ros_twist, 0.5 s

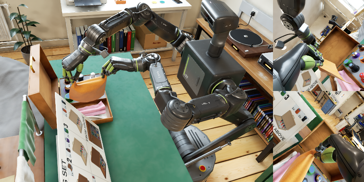R 673 -45 991, 14 2 -99, 93 34 13, 0, tips 16 42 125, 24 50 126, 6 49 126, -10 43 56, -22 41 51. L 534 -49 995, 70 0 -71, -69 27 -68, 0, tips 16 -43 126, 25 -51 126, 7 -50 127, -10 -43 56, -22 -42 51. Base. Camera 674 703 1635, -27 -67 -69, -95 30 8

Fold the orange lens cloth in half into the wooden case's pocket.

right_twist: {linear: {x: -0.006, y: 0.001, z: 0.004}, angular: {x: 0.00, y: -0.01, z: 0.00}}
right_gripper: {position: 0.000}
right_thumb: {thumb_x: 0.000, thumb_y: 0.000, thumb_z: 0.000}
right_index: {index_x: 0.000, index_y: 0.000, index_z: 0.000}
right_middle: {middle_x: 0.000, middle_y: 0.000, middle_z: 0.000}
right_ring: {ring_x: 0.000, ring_y: 0.000, ring_z: 0.000}
right_little: {little_x: 0.000, little_y: 0.000, little_z: 0.000}
left_twist: {linear: {x: -0.007, y: 0.001, z: 0.004}, angular: {x: 0.00, y: 0.00, z: 0.00}}
left_gripper: {position: 0.000}
left_thumb: {thumb_x: 0.000, thumb_y: 0.000, thumb_z: 0.000}
left_index: {index_x: 0.000, index_y: 0.000, index_z: 0.000}
left_middle: {middle_x: 0.000, middle_y: 0.000, middle_z: 0.000}
left_ring: {ring_x: 0.000, ring_y: 0.000, ring_z: 0.000}
left_little: {little_x: 0.000, little_y: 0.000, little_z: 0.000}
cmd_vel: {linear: {x: 0.049, y: -0.012}, angular: {z: 0.000}}
